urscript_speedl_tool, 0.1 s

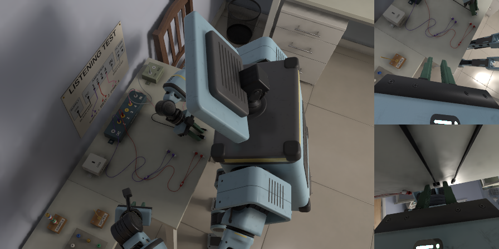R 90 1384 766, 72 64 -26, 34 0 94, 31. L -138 1197 381, 4 81 58, 100 0 -7, 22. Base. Camera 1400, 2 86 51, 100 -2 0

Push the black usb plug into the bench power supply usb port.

speedl(in_tool([-0.008, -0.002, 0.003, 0.00, 0.00, 0.00]), a=5) # right
rq_move(184) # right
speedl(in_tool([0.000, 0.000, 0.000, 0.00, 0.00, 0.00]), a=5) # left
rq_move(205) # left
set_base([0.000, 0.000, 0.00])
